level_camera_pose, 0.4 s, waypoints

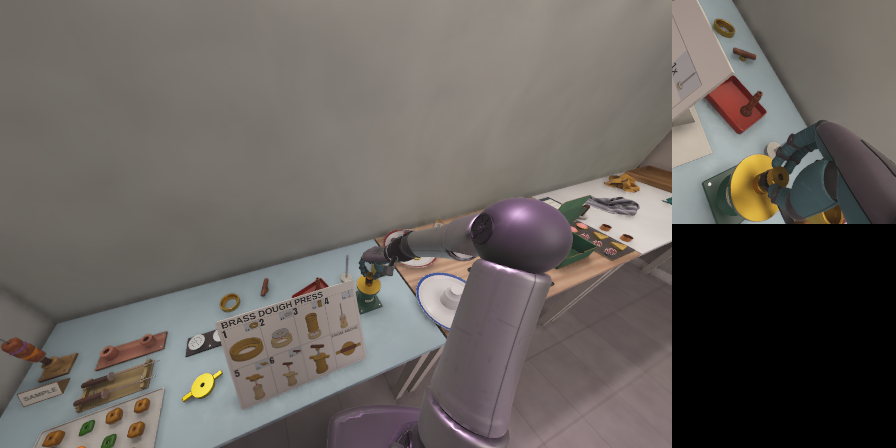R 123 654 511, 0 100 1, -81 0 59, 17, tips 15 29 124, 25 61 125, 6 62 125, -10 43 56, -22 42 51. Base. Camera 825, 0 63 77, 100 0 0
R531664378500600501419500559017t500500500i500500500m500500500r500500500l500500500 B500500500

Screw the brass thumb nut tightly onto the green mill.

R531665378500600500436500577003t503528490i497486495m499486494r500499501l501498501
